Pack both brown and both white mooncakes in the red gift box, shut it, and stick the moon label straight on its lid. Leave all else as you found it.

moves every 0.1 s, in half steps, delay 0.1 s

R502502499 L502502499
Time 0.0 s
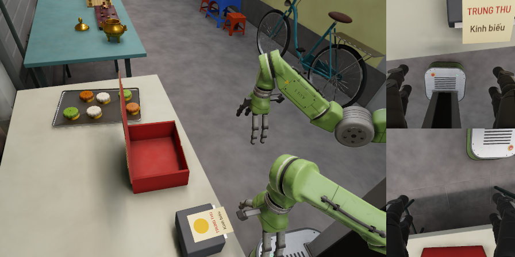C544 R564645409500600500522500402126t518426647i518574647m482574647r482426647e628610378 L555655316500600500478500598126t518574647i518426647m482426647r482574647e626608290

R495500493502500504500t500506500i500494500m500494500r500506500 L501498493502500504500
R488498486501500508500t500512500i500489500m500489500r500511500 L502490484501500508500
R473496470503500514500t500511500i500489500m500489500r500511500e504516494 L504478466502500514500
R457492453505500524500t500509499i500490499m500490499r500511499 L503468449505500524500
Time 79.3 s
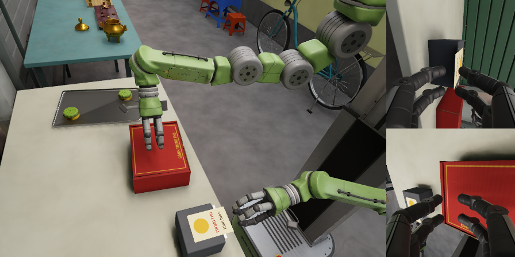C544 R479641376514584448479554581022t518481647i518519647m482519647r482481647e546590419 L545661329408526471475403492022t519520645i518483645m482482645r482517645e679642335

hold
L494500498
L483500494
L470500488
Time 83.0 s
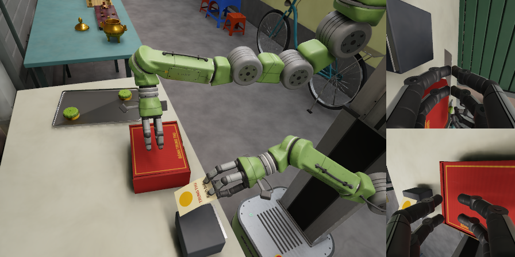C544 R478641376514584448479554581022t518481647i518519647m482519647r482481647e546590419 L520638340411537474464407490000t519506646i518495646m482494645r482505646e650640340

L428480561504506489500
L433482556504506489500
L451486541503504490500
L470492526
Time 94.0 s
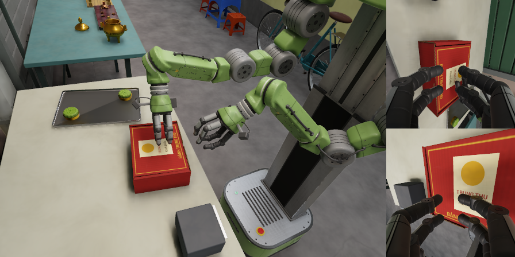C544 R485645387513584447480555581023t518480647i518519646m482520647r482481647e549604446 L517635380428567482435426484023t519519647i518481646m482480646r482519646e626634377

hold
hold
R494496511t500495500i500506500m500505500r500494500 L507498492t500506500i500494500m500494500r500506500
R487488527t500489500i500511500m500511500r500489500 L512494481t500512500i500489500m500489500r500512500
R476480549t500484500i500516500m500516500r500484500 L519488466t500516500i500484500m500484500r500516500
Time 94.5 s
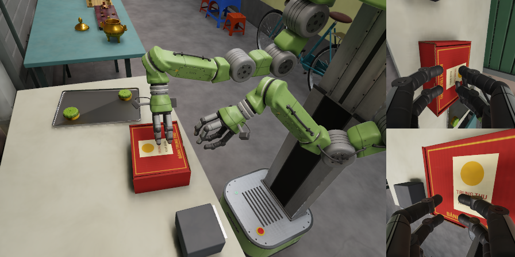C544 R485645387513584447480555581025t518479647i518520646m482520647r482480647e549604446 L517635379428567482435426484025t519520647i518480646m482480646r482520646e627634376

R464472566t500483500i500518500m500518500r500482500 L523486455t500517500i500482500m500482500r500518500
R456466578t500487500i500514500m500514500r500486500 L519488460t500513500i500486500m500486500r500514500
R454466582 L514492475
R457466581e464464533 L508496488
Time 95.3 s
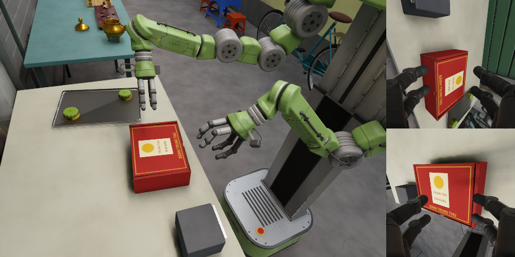C544 R468632416513583446480555581069t518457647i518542647m482542647r482458647e536591457 L522632369428567482435426484069t519543647i518458646m482457646r482542647e631634374

R499498504
hold
hold
hold
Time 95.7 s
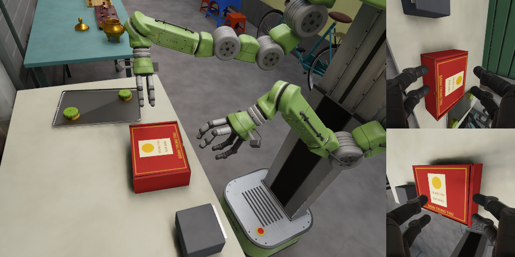C544 R467632418513584447480555581069t518457647i518542647m482542647r482458647e535590458 L522632369428567482435426484069t519543647i518458646m482457646r482542647e631634374

hold
hold
hold
hold
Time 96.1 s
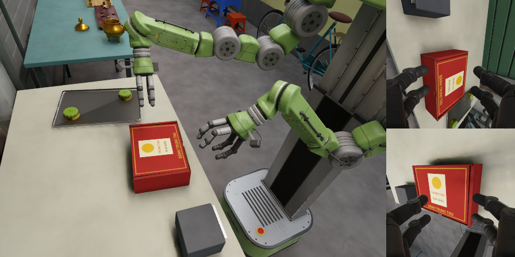C544 R467632418513584447480555581069t518457647i518542647m482542647r482458647e535590458 L522632369428567482435426484069t519543647i518458646m482457646r482542647e631634374

hold
hold
hold
hold
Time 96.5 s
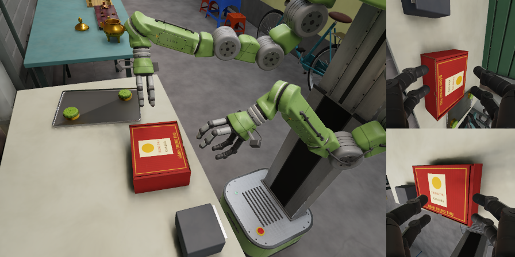C544 R467632418513584447480555581069t518457647i518542647m482542647r482458647e535590458 L522632369428567482435426484069t519543647i518458646m482457646r482542647e631634374

done
